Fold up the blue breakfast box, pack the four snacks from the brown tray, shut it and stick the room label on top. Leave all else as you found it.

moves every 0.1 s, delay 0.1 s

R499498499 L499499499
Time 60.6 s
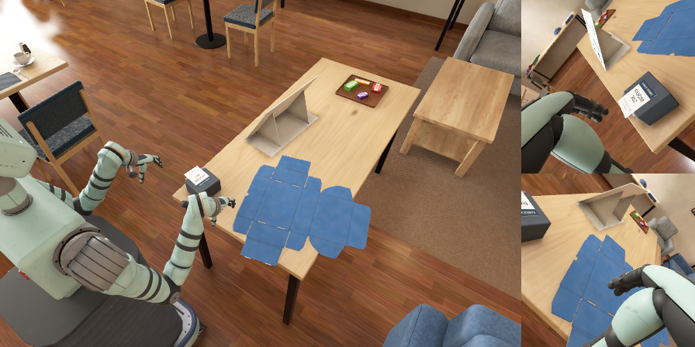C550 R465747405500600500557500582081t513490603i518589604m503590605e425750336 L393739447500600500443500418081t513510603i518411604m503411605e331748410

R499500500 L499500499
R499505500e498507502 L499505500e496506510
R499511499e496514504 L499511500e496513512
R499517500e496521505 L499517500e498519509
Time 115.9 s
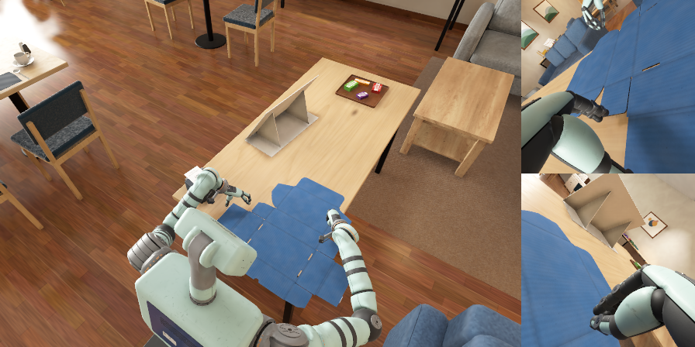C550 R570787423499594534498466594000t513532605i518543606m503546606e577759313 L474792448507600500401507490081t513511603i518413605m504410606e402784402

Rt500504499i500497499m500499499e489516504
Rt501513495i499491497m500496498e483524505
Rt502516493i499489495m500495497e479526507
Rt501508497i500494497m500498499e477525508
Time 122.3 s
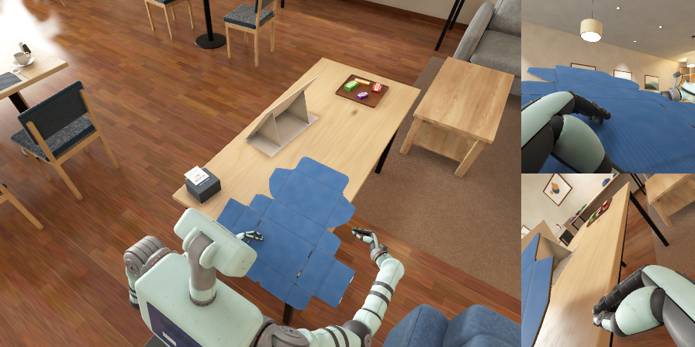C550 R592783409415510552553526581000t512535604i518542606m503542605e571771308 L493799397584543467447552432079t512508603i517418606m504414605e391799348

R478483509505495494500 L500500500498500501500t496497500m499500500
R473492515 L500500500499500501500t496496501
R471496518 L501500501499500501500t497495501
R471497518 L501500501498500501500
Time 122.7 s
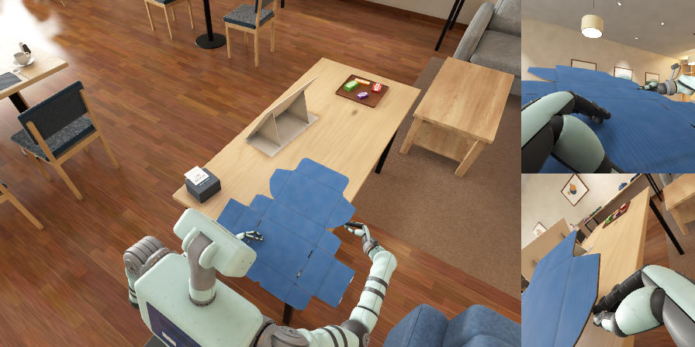C550 R581779415414512549551520584000t512535604i518542606m503542605e569773310 L493799398583543466446549431078t513507603i517418606m504414605e390799349

R472498518 L501500500498500501500
R473498517 L501501500498500502500m498502501
R483497510 L501501501495500504500t496498500
R493496502501500500500 L501501502491500507500m497503501
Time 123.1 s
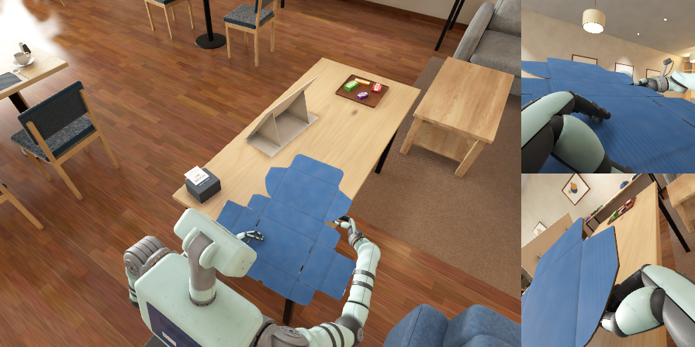C550 R571779421414512549550520584000t512536604i518542606m503542605e567774313 L494799398582544464445543428075t513503604i517417606m505412605e390799350

L501501502489500508500m497504501
R498497498501500499500 L502501502488500508500
R497498497501499499500 L502502502488501509500t500502500m496505501
R497500497501499499500 L502503501488501510500t502504500m493505501
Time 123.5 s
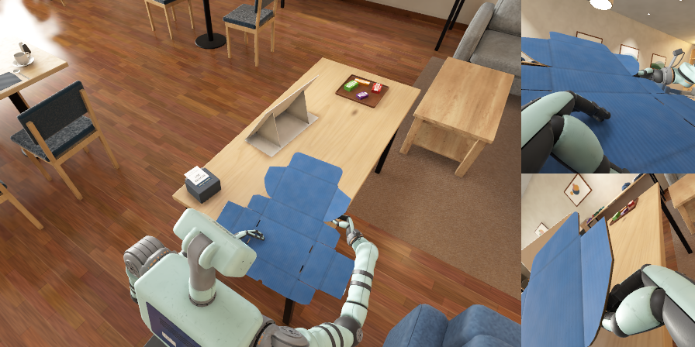C550 R569778420413512548550518585000t511536604i518542606m503542605e566775312 L494798399576547456441523423075t510503604i518417606m509413604e390799355

R497502497501499498500 L502504501487500510500t503504500i500497499
R496502496501499498500t502507498i499492497m500498499 L502505501487500510500m491505502
R496501496501499499500t504518492i498486494m501495497 L502505501487501510500m490505502
R497500497501499499500t505527486i496478489m501491495 L502505501487501509500m489506502
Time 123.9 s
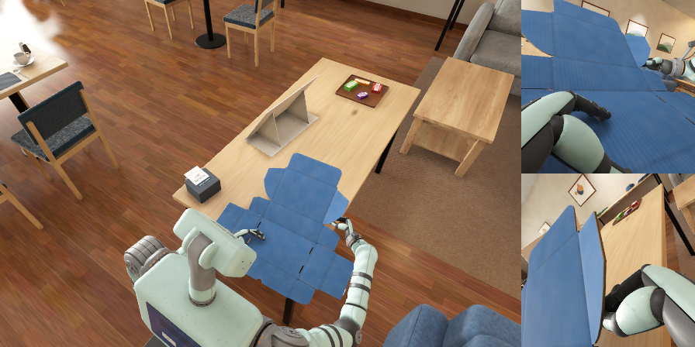C550 R568780419413513547549516586000t510539603i517540605m503542605e565776311 L495798399571547448439503421078t512506604i518418606m508413605e392799361

R497500498501499499500 L501505500491500507500
Lm489506501
hold
hold
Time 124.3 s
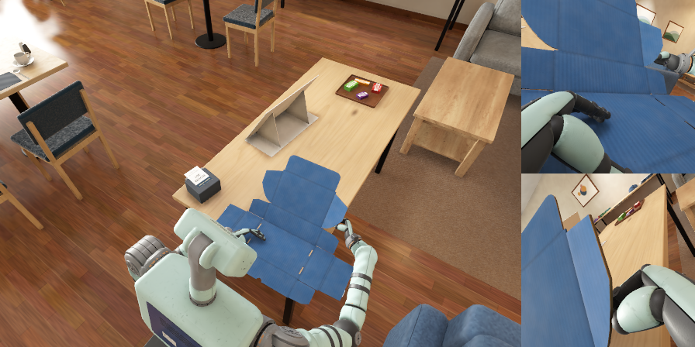C550 R568780418413513547548515586000t510541602i518536603m502542605e565777311 L495798399570547446440499420078t512507604i518417606m506414605e392798363

R495493496505496495500 L499505499496501501500e503501500
R491487492510492491500 L499505500495501500500
R490486491511490490500 L499505499494500500500m489506501
R489487491511490490500 L499505499494500500500
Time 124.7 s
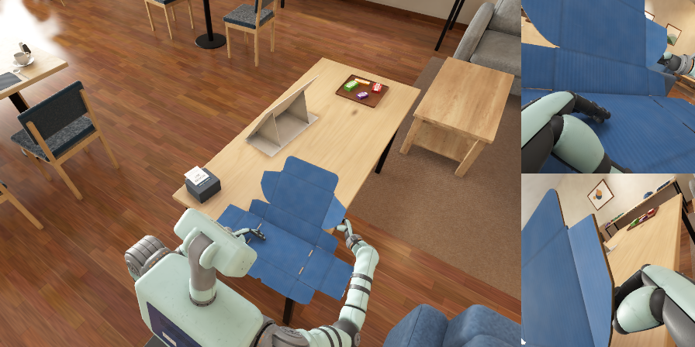C550 R566777416410517540540499591000t510541602i518536603m502542605e565778311 L495798400571543444439498421078t512507604i518417606m506414605e393799362

R487489489512490490500 L499506499494501500500
R486493488512490490500 L499506499494501500500m489506500
R486495487511490490500 L499506499494501500500m488506500
R486495487511490490500 L499506499494500500500
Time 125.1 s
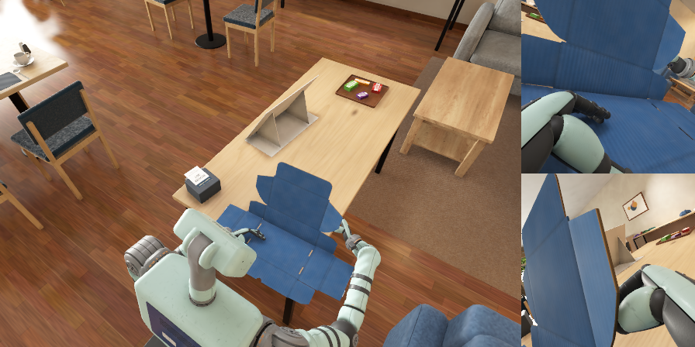C550 R560774410408526530525478594000t510541602i518536603m502542605e563779310 L495798400573536442438497421078t512507604i518417606m505414605e392799362

R486497488511490490500t506520489i498486492m502492496 L499506499494500501500m488506501
R487500488511489491500t506522487i497485491m502491495 L498506499494501501500m488506501
R487500489512489492500t505519490i498486492m501492496 L498506499494501500500m487506501
R487501489511490491500t505516492i498488494m500493496 L499506499495500500500
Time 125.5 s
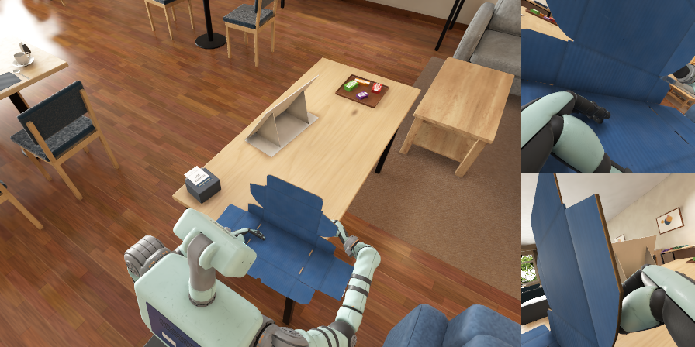C550 R554774404409536520503457590000t510541602i517536603m502542605e562780311 L494798400574530440438496422079t512507604i518417606m504414606e392799362

R486506487510492488500t505518491i498487493m501492496 L499506499496500502500m487507500
R484509486509496487500t506521488i497485491m502491495
R484511487508497486500t506522487i497484490
R485513488507497485500
